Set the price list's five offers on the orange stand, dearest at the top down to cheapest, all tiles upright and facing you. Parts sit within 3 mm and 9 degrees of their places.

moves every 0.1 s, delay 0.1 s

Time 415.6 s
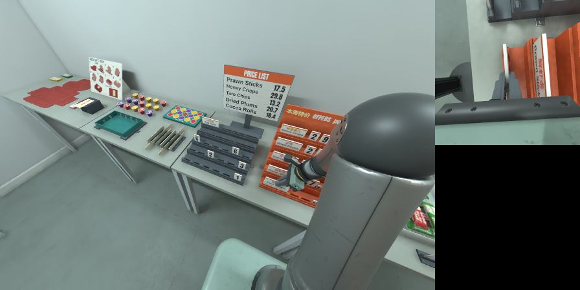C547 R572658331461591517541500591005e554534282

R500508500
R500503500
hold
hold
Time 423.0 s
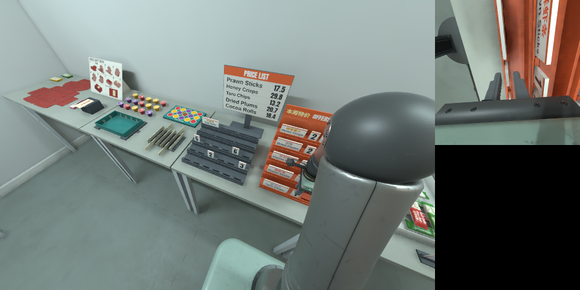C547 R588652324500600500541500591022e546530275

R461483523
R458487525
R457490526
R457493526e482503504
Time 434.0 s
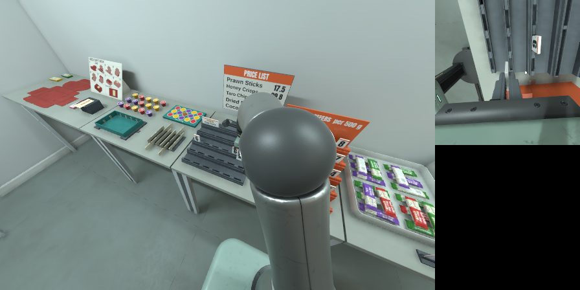C547 R535635353500600500541500591005e525533274

R546500476e521490487
R545499476e520491487
R546499476
R546500476
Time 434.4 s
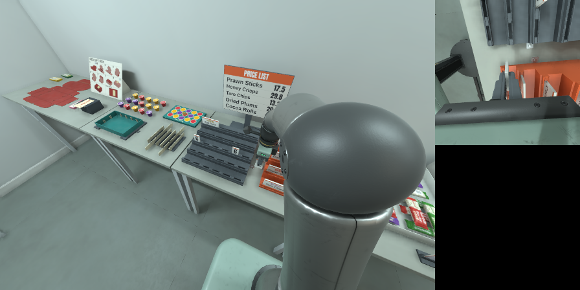C547 R555635342500600500541500591005e535529268

R546500476
R545500476
R545500476
R546500476500500499500e511498496
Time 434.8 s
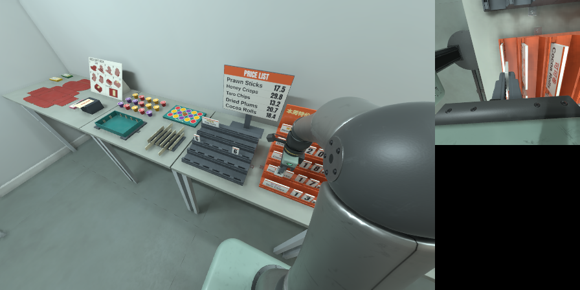C547 R576635332500600500541500591005e543526264

R546501477
R545503476
R546506476
R545509477
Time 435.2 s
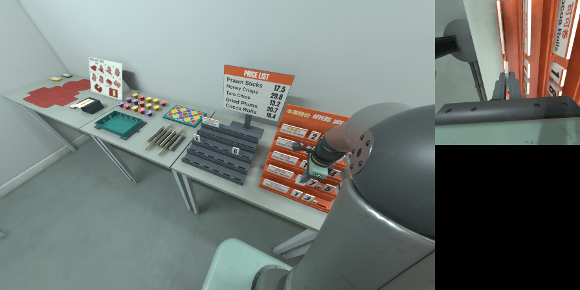C547 R596636321500600500541500591005e548527265

R543516478
R540523479e514510528
R531528483e514513530
R520530490
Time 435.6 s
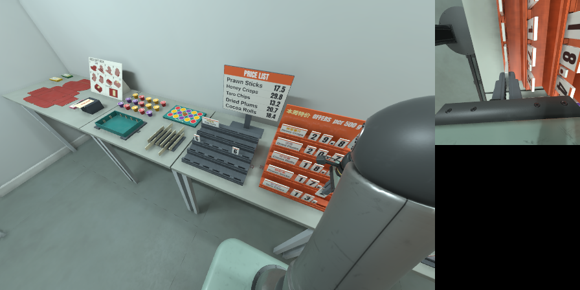C547 R614644312500600500541500591005e554531276

R511526495
R504519498
R501511499
hold
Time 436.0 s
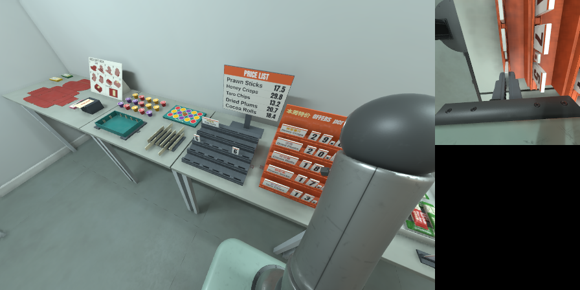C547 R619655310500600500541500591005e558534282

hold
hold
R500504500
R500510500
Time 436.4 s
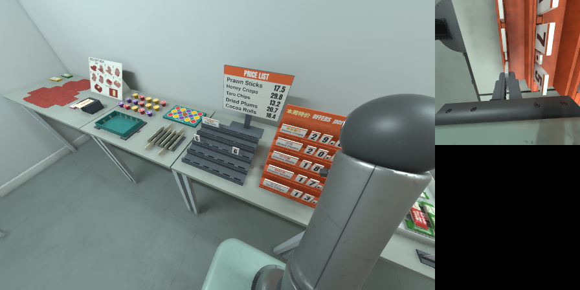C547 R619656310500600500541500591005e559535283

R500513500
R500513501
R500509500
hold
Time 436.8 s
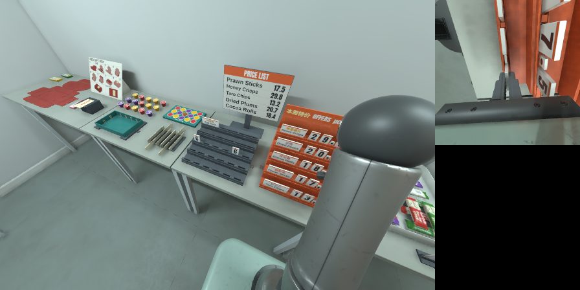C547 R618661310500600500541500591005e561537286

hold
hold
R500500500500500500517
hold
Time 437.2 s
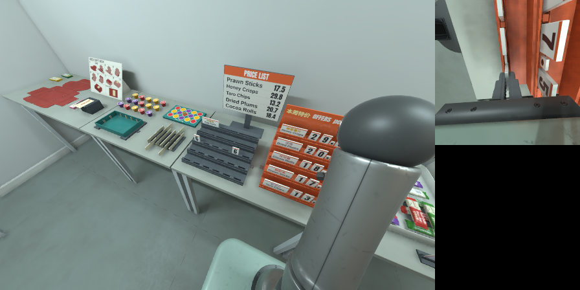C547 R618661310500600500541500591021e561537286

hold
hold
R500498501
R500489500
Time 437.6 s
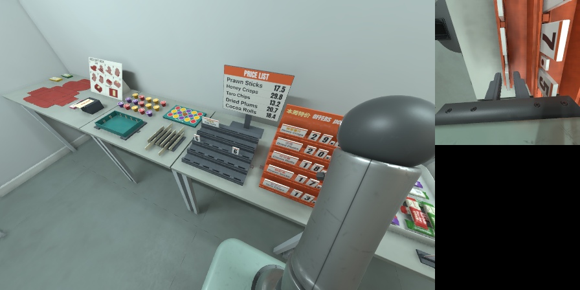C547 R618661310500600500541500591022e561536286

R500478500
R499466498e486487479
R498458496500500500540e484484471
R495454491500500500540
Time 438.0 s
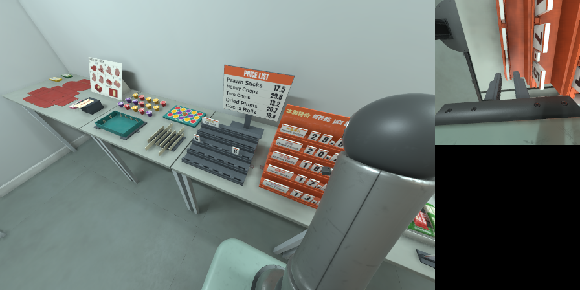C547 R618647309500600500541499591039e556531276

R494454486500500500540
R492457482500500500526
R491460481499500501532
R492468484
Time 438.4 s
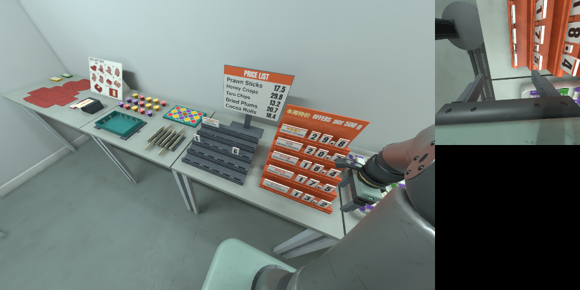C547 R615627302500600500541499591110e554524252

R495477488500500500500
R497488493
hold
R499500501
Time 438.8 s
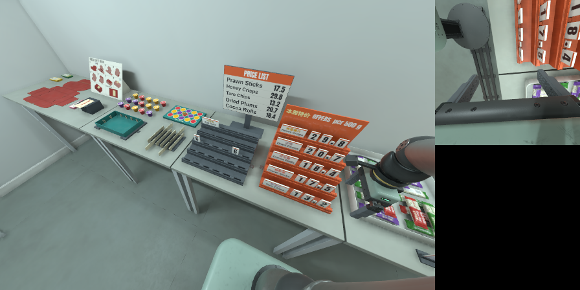C547 R613621298500600501541499591110e556523240

hold
hold
hold
hold
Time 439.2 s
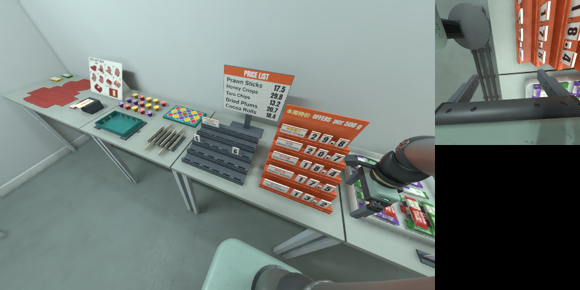C547 R613621298500600500541499591110e556523240

hold
hold
hold
hold
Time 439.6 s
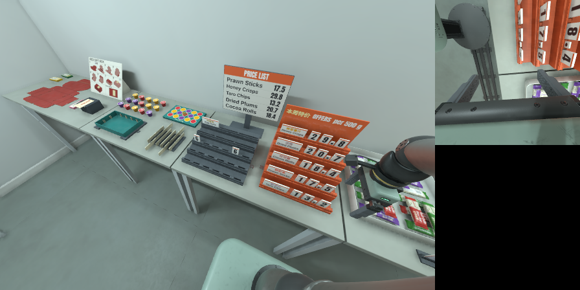C547 R613621298500600500541499591110e556523240

hold
hold
hold
hold
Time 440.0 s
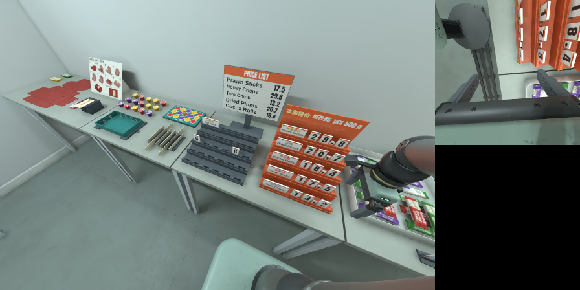C547 R613621298500600500541499591110e556523240

done
